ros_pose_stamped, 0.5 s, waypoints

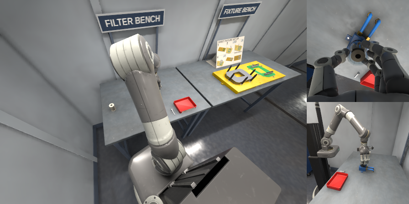R 516 -227 947, 0 0 -100, 26 -96 0, 51, tips 0 -37 175, 30 18 177, 0 37 178, -30 23 178. Camera 4 114 1568, 53 -35 -77, -56 -83 0
pose: {position: {x: 0.5156, y: -0.2267, z: 0.9474}, orientation: {x: -0.991, y: -0.132, z: 0.000, w: 0.001}}
gripper: {position: 0.0509}
thumb: {thumb_x: 0.0000, thumb_y: -0.0368, thumb_z: 0.1754}
index: {index_x: 0.0303, index_y: 0.0184, index_z: 0.1771}
middle: {middle_x: 0.0000, middle_y: 0.0374, middle_z: 0.1777}
ring: {ring_x: -0.0303, ring_y: 0.0229, ring_z: 0.1777}

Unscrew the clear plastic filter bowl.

pose: {position: {x: 0.5148, y: -0.2273, z: 0.9484}, orientation: {x: -0.776, y: -0.631, z: -0.003, w: 0.001}}
gripper: {position: 0.0361}
thumb: {thumb_x: 0.0000, thumb_y: -0.0065, thumb_z: 0.1650}
index: {index_x: 0.0303, index_y: 0.0057, index_z: 0.1719}
middle: {middle_x: 0.0000, middle_y: 0.0213, middle_z: 0.1740}
ring: {ring_x: -0.0303, ring_y: 0.0069, ring_z: 0.1721}
